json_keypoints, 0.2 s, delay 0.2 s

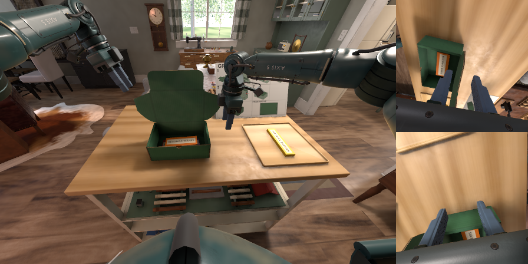R 535 -147 979, 1 1 -100, -100 2 -1, 51. L 617 228 1101, -1 -34 -94, 100 0 -1, 34. Base. Camera 114 -6 1283, 77 -5 -64, -6 -100 0
{"right": {"points": [534.0, -148.1, 1099.4, 570.5, -147.8, 979.7, 499.4, -146.7, 979.1]}, "left": {"points": [618.0, 268.6, 1213.8, 644.1, 228.2, 1100.6, 590.2, 228.2, 1101.0]}, "base": [0.0, 0.0, 0.000]}

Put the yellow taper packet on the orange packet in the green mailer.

{"right": {"points": [538.6, -252.1, 1088.1, 571.0, -266.8, 968.2, 506.8, -237.3, 968.1]}, "left": {"points": [618.0, 269.1, 1213.5, 644.2, 228.6, 1100.4, 590.3, 228.7, 1100.7]}}
